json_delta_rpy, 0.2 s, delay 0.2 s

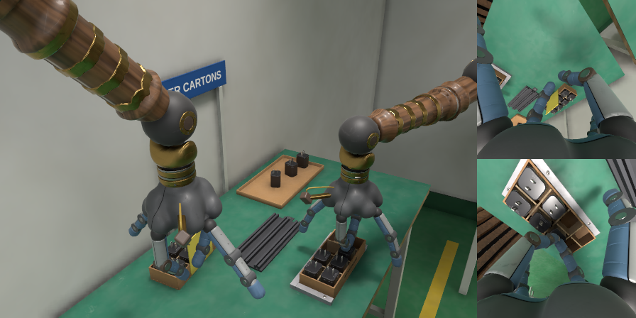R 328 2 70, 0 0 -100, 31 -95 0, 0, tips 0 -8 178, 116 0 177, 0 9 178, -115 0 177. L 370 399 199, 0 -2 -100, -30 95 -2, 16, tips 0 18 179, 146 0 158, 0 -17 179, -146 0 157. Camera -131 642 682, 73 -52 -45, -60 -80 -4

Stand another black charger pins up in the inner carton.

{"right": {"position": {"x": -0.2, "y": -0.7, "z": 1.0}, "grip": 0.01, "thumb": {"thumb_x": 0.0, "thumb_y": -1.3, "thumb_z": 0.5}, "middle": {"middle_x": -0.1, "middle_y": 1.7, "middle_z": -0.5}}}
